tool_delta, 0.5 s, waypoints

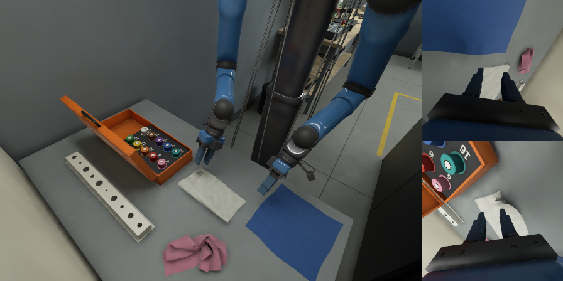R -11 615 531, -32 89 -31, 81 43 40, 32. L 212 611 405, -48 81 -34, -52 -57 -63, 41. Base. Camera 701, 3 69 73, 100 -4 0

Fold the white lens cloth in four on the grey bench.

R474498505486508536510 L526496488500489501503 B501500500
